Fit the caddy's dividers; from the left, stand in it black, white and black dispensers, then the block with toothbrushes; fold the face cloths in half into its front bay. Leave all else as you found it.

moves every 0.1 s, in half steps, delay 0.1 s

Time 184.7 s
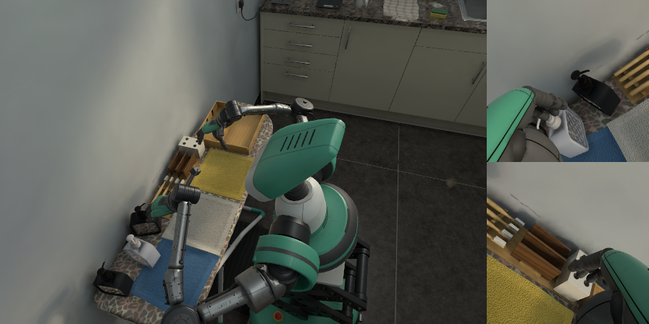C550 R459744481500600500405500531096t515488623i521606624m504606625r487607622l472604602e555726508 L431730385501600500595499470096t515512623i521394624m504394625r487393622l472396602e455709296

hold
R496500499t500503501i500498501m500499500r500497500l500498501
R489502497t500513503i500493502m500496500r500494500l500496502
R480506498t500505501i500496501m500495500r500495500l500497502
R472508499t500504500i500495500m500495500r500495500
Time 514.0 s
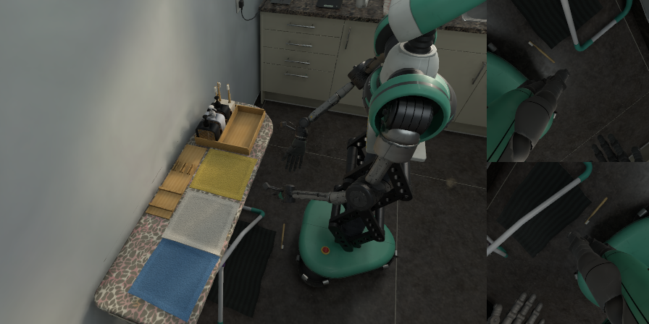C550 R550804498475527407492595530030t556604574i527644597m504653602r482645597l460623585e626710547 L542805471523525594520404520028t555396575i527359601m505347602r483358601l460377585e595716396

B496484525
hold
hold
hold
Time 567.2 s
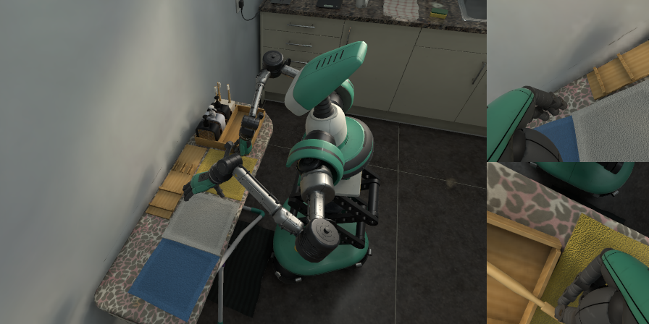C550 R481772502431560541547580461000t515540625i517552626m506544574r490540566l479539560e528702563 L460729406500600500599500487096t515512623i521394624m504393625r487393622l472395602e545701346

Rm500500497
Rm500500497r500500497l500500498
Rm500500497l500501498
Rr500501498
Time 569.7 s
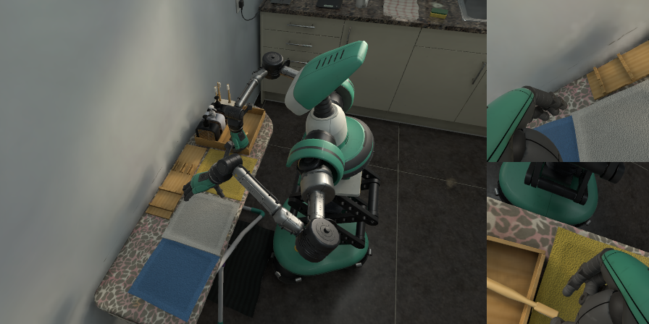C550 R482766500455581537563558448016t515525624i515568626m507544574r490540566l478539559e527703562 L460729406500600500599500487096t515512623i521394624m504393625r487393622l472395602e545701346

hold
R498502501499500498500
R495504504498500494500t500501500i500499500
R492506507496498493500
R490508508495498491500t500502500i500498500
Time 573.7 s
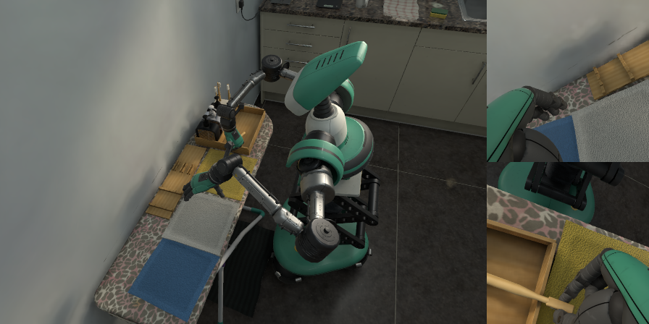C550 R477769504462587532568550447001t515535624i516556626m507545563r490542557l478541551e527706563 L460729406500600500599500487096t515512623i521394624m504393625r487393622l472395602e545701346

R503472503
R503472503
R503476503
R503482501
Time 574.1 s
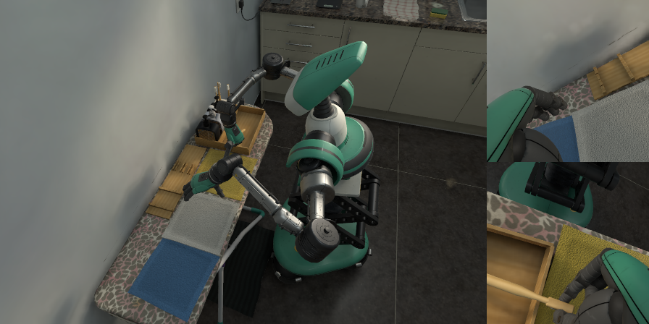C550 R478764504462587532568550447001t515535624i516555626m507545562r490542556l478541551e528704563 L460729406500600500599500487096t515512623i521394624m504393625r487393622l472395602e545701346

R502488499
hold
hold
hold
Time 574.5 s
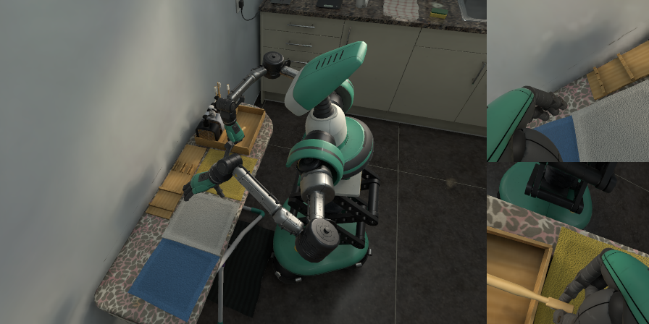C550 R478762504462587532568550447001t515535624i516555626m507545562r490542556l478541551e528703564 L460729406500600500599500487096t515512623i521394624m504393625r487393622l472395602e545701346

hold
R501492504501506504500
R500484506500510506500
R501476510499514511500
R502470512499518515500
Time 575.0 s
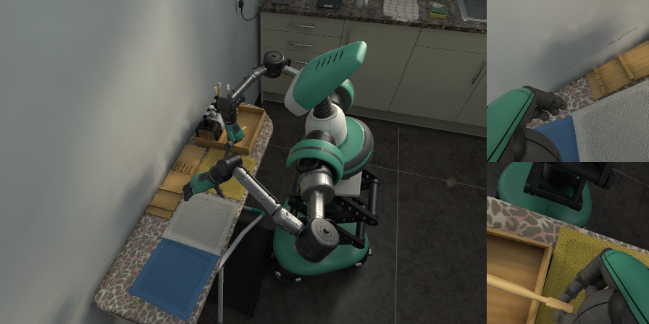C550 R478760505461586534565551444001t515535624i516555626m507545562r490542556l478541551e529703564 L460729406500600500599500487096t515512623i521394624m504393625r487393622l472395602e545701346

R501466515499522517500e521474520
R499464515499524517500
R501462515498524520500
R501462515498524520500
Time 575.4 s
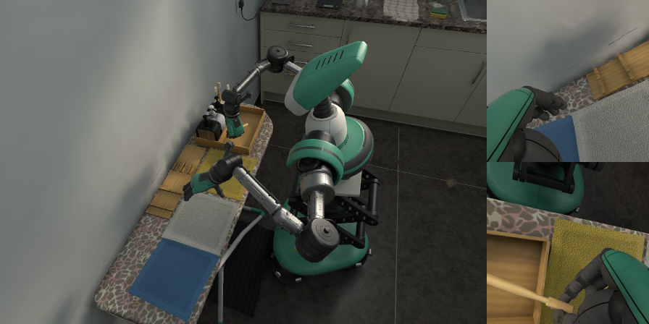C550 R478752509456581540548559434001t515535624i516555626m507545562r490542556l478541551e534697570 L460729406500600500599500487096t515512623i521394624m504393625r487393622l472395602e545701346

R502466518500524519500
R500470519500522519500
R502474518498522520500
R502476520498524520500
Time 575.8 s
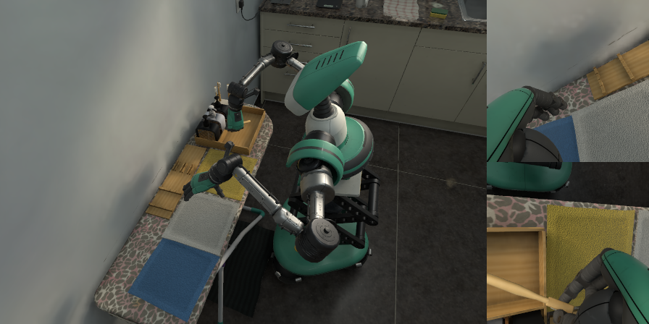C550 R478746512453575547530563428001t515535624i516555626m507545562r490542556l478541551e538695572 L460729406500600500599500487096t515512623i521394624m504393625r487393622l472395602e545701346

R502480520499524517500
R502482520499524517500e521484514
R501482521500524519500
R502480520500524519500
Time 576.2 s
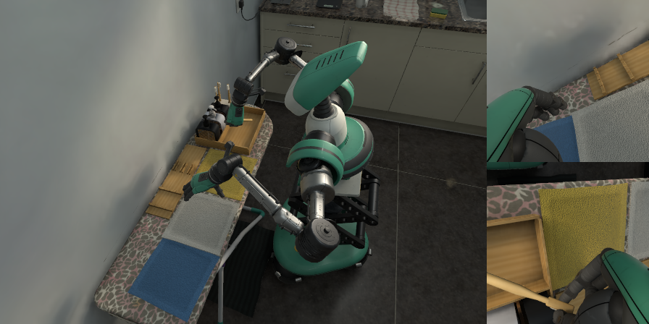C550 R478742517452569554508565424001t515535624i516555626m507545562r490542556l478541551e542693576 L460729406500600500599500487096t515512623i521394624m504393625r487393622l472395602e545701346

R503482522498524520500
R501480523498524520500
R501480521500524519500
R502480520500524519500
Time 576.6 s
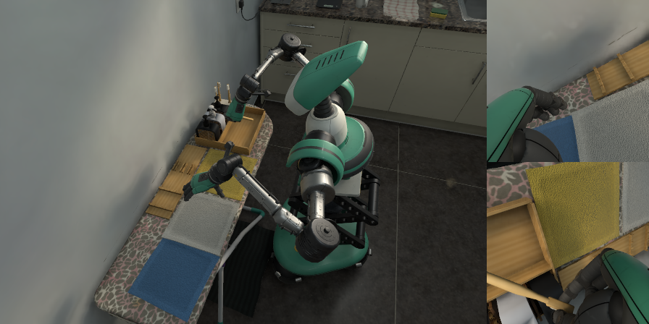C550 R478737521453563562485564425001t515535624i516555626m507545562r490542556l478541551e547691579 L460729406500600500599500487096t515512623i521394624m504393625r487393622l472395602e545701346

R502482520500522519500
R501482521499524517500
R501480521499524517500
R501480521498524520500
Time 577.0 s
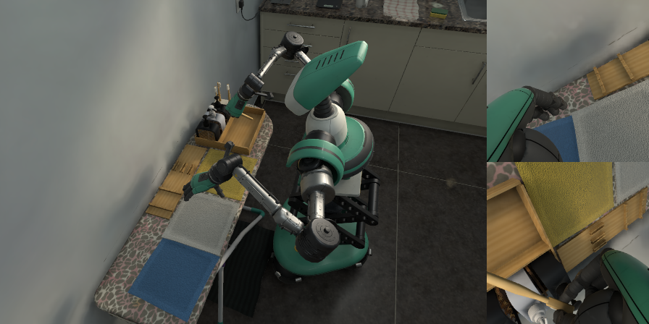C550 R479733526457557570464561429001t515535624i516555626m507545562r490542556l478541551e549689580 L460729406500600500599500487096t515512623i521394624m504393625r487393622l472395602e545701346

R502482520500524519500e511488503
R503482522500524519500e511488503
R501482523500524519500e509492503
R500484525500524519500e508496504
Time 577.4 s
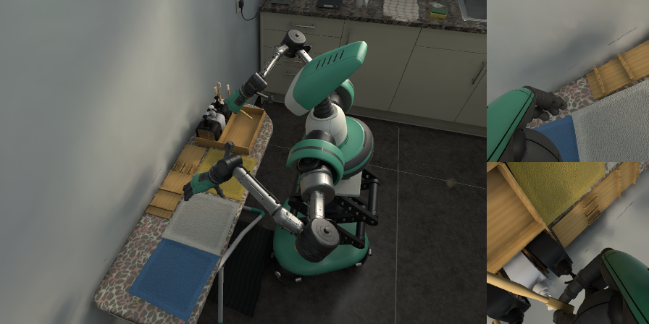C550 R479729531462552577445554436001t515535624i516555626m507545562r490542556l478541551e552688581 L460729406500600500599500487096t515512623i521394624m504393625r487393622l472395602e545701346

R502488525500524519500e505498503
R503488528500524519500e511496507
R503490528498522520500
R501490529498522520500
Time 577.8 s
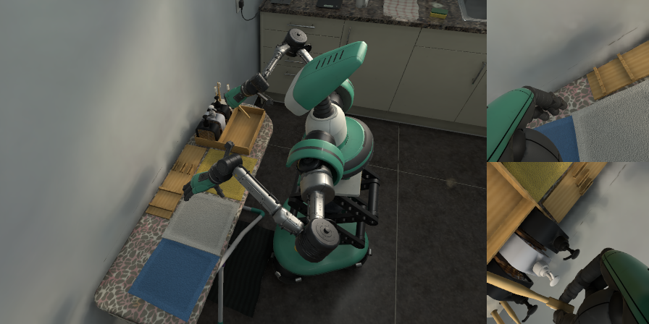C550 R480726537469547583427544447001t515535624i516555626m507545562r490542556l478541551e553687581 L460729406500600500599500487096t515512623i521394624m504393625r487393622l472395602e545701346

R502490531500524519500
R502490531499524517500
R503490528500524519500
R503490528500524519500
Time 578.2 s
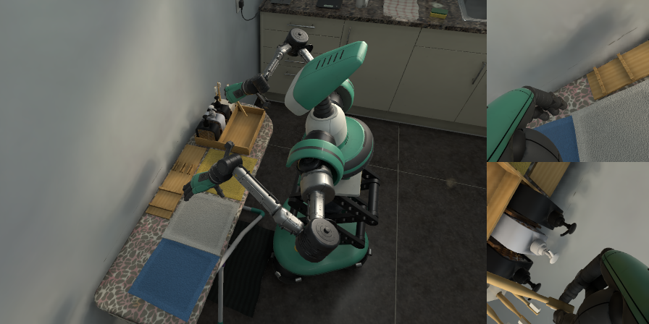C550 R480724544478544587413532462001t515535624i516555626m507545562r490542556l478541551e555688583 L460729406500600500599500487096t515512623i521394624m504393625r487393622l472395602e545701346

R504490530500524519500
R502490531500524519500
R502490531500524519500
R502490533500524519500
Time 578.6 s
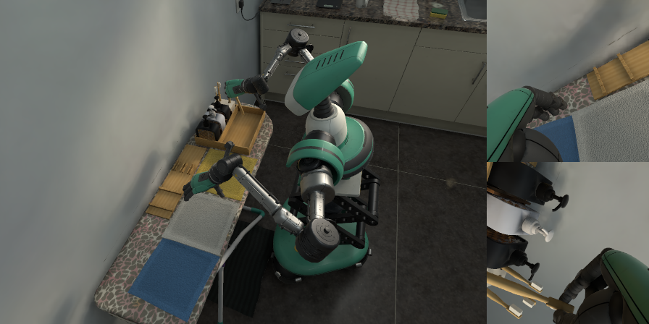C550 R481722550487542590405520476001t515535624i516555626m507545562r490542556l478541551e555688583 L460729406500600500599500487096t515512623i521394624m504393625r487393622l472395602e545701346

R503492541497524518500e510500505
R502496550497524518500
R500498557499522517500
R501500559501520516500
